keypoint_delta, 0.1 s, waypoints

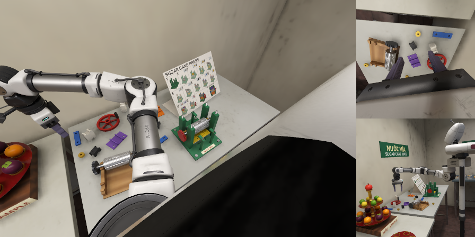R -468 434 324, 1 100 2, -79 -1 62, 64. Base. Head -34 49. Camera 659, 0 75 66, 100 0 0

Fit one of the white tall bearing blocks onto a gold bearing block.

R496517515484501512518501487 B500501500
